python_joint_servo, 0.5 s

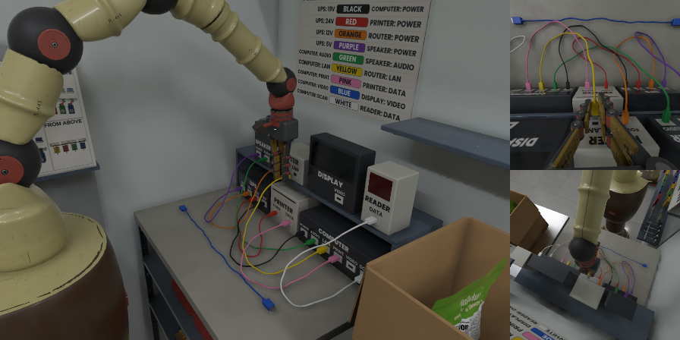R joints -6 30 24 75 1 47 4, 718 76 200, 6 1 -100, -3 100 1, 14. Torso joints 392. Base. Camera 85 -756 660, 50 77 -40, 84 -54 0
arm.servo_j([-0.106, 0.525, 0.411, 1.306, 0.009, 0.827, 0.073])
arm.gripper.move(0.014)
torso.move(0.392)
base.move(0.000, 0.000, 0.000)

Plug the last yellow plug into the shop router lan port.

arm.servo_j([-0.106, 0.532, 0.408, 1.298, 0.009, 0.830, 0.073])
arm.gripper.move(0.007)
